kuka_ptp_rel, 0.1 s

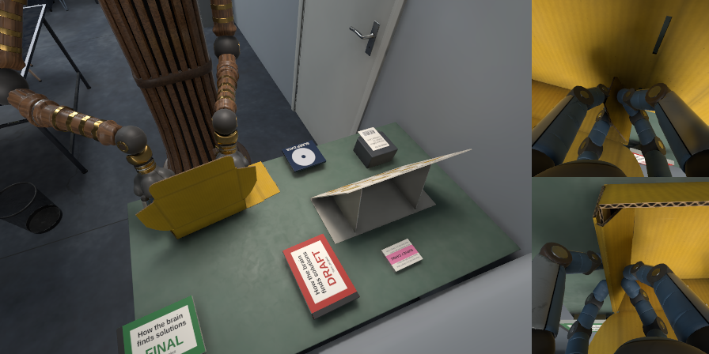R joints 63 42 -113 100 24 -69 7, 618 -176 54, 34 3 -94, 63 74 25, 29, tips 0 -34 176, 12 7 179, 0 14 173, -30 -3 176. L joints -29 1 10 92 1 -67 -14, 634 47 30, 41 -15 -90, -75 50 -43, 0, tips 0 6 175, 11 -6 177, -2 -11 178, -12 5 178. Torso joints 553. Base. Camera 1152 -17 849, -55 21 -81, 38 92 -2

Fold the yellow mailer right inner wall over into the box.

R: PTP_REL {A1 -0.02, A2 0.00, A3 0.03, A4 -0.05, A5 0.02, A6 0.03, A7 -0.02}
R: GRIP(13.7)
R: SET_thumb({thumb_x 0.0, thumb_y 1.2, thumb_z -0.2})
R: SET_index({index_x -1.5, index_y -0.1, index_z -1.5})
R: SET_middle({middle_x 0.0, middle_y -1.0, middle_z -0.5})
R: SET_ring({ring_x 1.2, ring_y 0.0, ring_z -1.1})
L: PTP_REL {A1 0.01, A2 -0.02, A3 0.00, A4 0.15, A5 0.01, A6 -0.13, A7 -0.01}
L: SET_thumb({thumb_x 0.0, thumb_y 7.9, thumb_z 6.0})
L: SET_index({index_x 14.1, index_y -1.9, index_z 12.9})
L: SET_middle({middle_x -0.8, middle_y -14.6, middle_z 13.5})
L: SET_ring({ring_x -13.9, ring_y 2.1, ring_z 13.1})
